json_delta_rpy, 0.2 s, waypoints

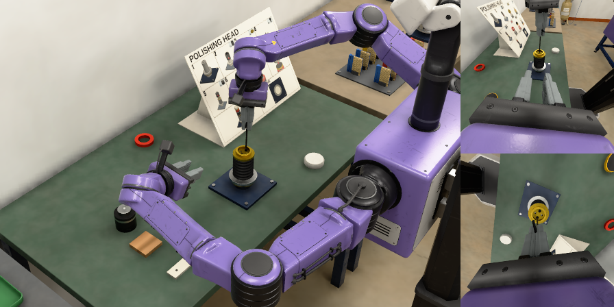R 488 59 218, 0 0 -100, 87 49 0, 3. L 470 303 229, 11 -92 -38, -99 -6 -16, 25. Base. Camera -301 1155 1215, 47 -61 -63, -79 -62 1

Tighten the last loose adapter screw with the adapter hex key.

{"right": {"position": {"x": 0.2, "y": 0.3, "z": -2.2}, "rotation": {"roll": -0.2, "pitch": 0.5, "yaw": 35.5}, "grip": 0.00}, "left": {"position": {"x": 0.0, "y": 0.1, "z": 0.0}}, "base": {"forward": 0.2, "left": 0.0, "turn_left": 0.0}}
